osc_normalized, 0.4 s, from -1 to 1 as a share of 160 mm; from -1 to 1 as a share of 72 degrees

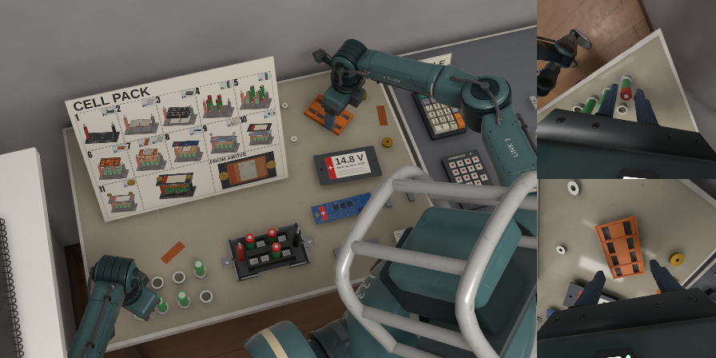R 591 -220 840, 0 0 -100, 46 -89 0, 78. L 368 376 860, -1 0 -100, 84 55 -1, 30. Base. Camera -48 318 2144, 39 -21 -90, -46 -89 2

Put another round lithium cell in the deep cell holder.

[0.000, 0.000, 0.000, 0.000, 0.000, 0.000, -0.42, -0.002, -0.001, -0.004, 0.000, 0.000, 0.000, 0.81, 0.000, 0.000, 0.000]
